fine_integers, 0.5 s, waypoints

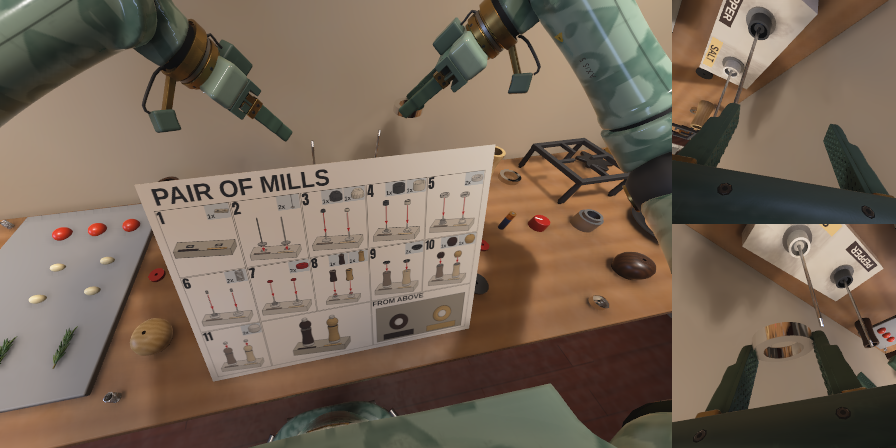R 575 -218 242, 33 51 -80, -84 54 0, 51. L 567 36 231, 32 -51 -80, 85 52 0, 79. Base. Head -9 51. Camera 164 -13 432, 62 -10 -77, -16 -99 0
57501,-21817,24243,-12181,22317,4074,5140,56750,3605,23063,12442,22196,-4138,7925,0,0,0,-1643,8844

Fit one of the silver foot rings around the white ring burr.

55359,-16394,25243,-14783,20951,5012,4144,57013,3967,25063,11538,22608,-3839,7925,0,35,2,-1627,8842
